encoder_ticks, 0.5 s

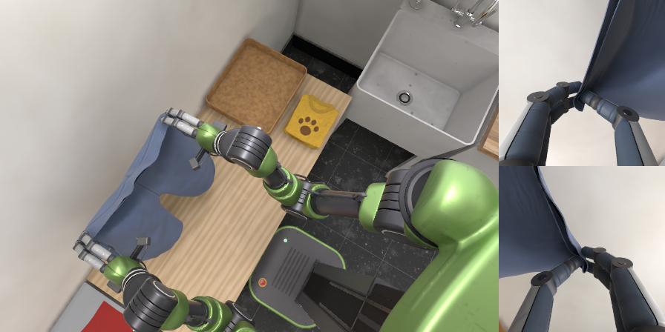R joints -7 20 138 -3 -113 2, 633 -168 651, 99 5 -9, 9 1 100, 0, tips 0 -5 146, 12 7 148, -12 6 147. L joints -8 21 137 -4 -113 2, 634 163 651, 99 -5 -9, -9 0 -100, 0, tips 0 5 141, 12 -7 144, -12 -6 144. Torso joints 837. Base. Camera 319 -15 1373, 12 -20 -97, -86 -51 0
1965,2280,3615,2009,765,2067,0,0,-5,146,12,7,148,-12,6,147,1956,2282,3611,2004,763,2076,0,0,5,141,12,-7,144,-12,-6,144,837,0,0,2048

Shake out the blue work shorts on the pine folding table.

1960,2111,3601,2008,945,2081,0,0,27,124,12,-19,133,-12,-17,133,1953,2115,3596,2005,944,2090,0,0,-13,130,12,10,136,-12,9,136,838,0,0,2048
